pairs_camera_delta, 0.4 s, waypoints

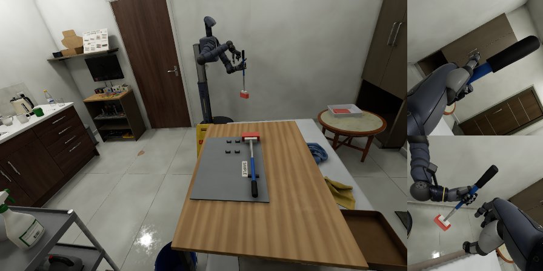R 350 -798 2013, 21 79 57, 66 -55 52, 41, tips 15 8 124, 15 85 125, 7 43 74, -10 40 66, -21 39 60. L 484 -811 2117, 49 13 -86, -81 44 -39, 0, tips 65 -97 78, 22 -39 60, 5 -39 53, -12 -38 48, -28 -38 58. Base. Camera 1583, -14 -85 -51

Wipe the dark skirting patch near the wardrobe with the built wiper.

R: position x=+2 y=+0 z=+0 rotation rx=+0.0 ry=-0.1 rz=+0.1 grip=+1 thumb thumb_x=+0 thumb_y=+0 thumb_z=+0 index index_x=+0 index_y=+0 index_z=+0 middle middle_x=+0 middle_y=+1 middle_z=-1 ring ring_x=+0 ring_y=+1 ring_z=+0 little little_x=+1 little_y=+0 little_z=-1 | L: position x=+2 y=+0 z=+0 rotation rx=+0.2 ry=-0.1 rz=+0.1 thumb thumb_x=+0 thumb_y=+1 thumb_z=+1 index index_x=+0 index_y=-2 index_z=-3 middle middle_x=+0 middle_y=-5 middle_z=+0 ring ring_x=+0 ring_y=-3 ring_z=-2 little little_x=+0 little_y=-2 little_z=-2 | base forward=+42 left=+0 turn_left=-0.1
